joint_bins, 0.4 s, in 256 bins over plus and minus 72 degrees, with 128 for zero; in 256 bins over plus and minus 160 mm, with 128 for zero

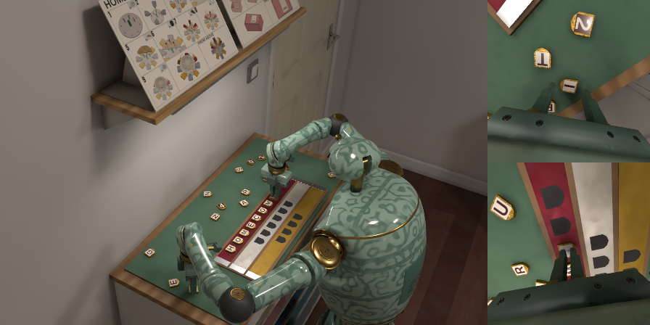R joints 112 33 -96 108 128 -104 12, 486 -115 42, -1 0 -100, -99 -10 1, 8. L joints 130 79 -116 111 129 -108 110, 451 422 46, -1 0 -100, -70 71 1, 51. Torso joints 208. Base. Camera -316 1269 1407, 45 -65 -61, -81 -59 3

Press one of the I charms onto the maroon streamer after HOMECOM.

126 128 128 128 126 129 128 20 128 128 128 128 128 128 128 117 128 128 128 128
